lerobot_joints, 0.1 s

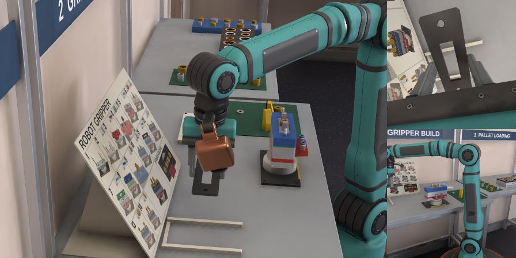R joints -33 1 96 0 82 -47, 573 335 127, 0 0 -100, -99 17 0, 55. Camera 729 1506 798, -9 -90 -43, -100 9 3
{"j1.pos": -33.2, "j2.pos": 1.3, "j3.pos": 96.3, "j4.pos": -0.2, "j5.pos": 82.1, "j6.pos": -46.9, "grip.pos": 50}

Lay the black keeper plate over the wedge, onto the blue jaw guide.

{"j1.pos": -31.6, "j2.pos": -4.9, "j3.pos": 99.8, "j4.pos": -0.2, "j5.pos": 85.0, "j6.pos": -48.4, "grip.pos": 41}
